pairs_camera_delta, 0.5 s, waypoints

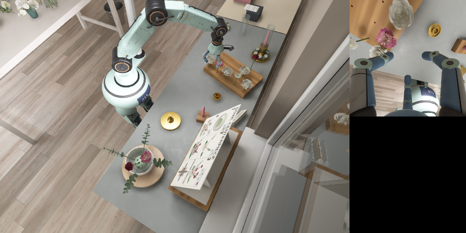R 247 -348 1352, 4 50 87, -64 68 -36, 70, tips 0 -43 146, 38 21 146, -37 22 146. Base. Camera 1236, -7 -50 -87

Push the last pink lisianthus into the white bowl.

position x=+44 y=-40 z=+44 rotation rx=+0.0 ry=+2.8 rz=+0.9 grip=-1 thumb thumb_x=+0 thumb_y=+0 thumb_z=+0 index index_x=-1 index_y=+0 index_z=+0 middle middle_x=+0 middle_y=+0 middle_z=+0
